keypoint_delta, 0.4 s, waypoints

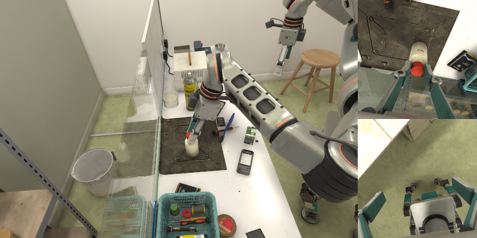R 392 531 842, 0 100 0, 51 0 86, 144. L -10 557 507, -34 94 -1, 1 0 -100, 29. Camera 669, -7 69 72, 100 10 0

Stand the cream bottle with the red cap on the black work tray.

R499500502500499493505501500 L499508500502500507502500494
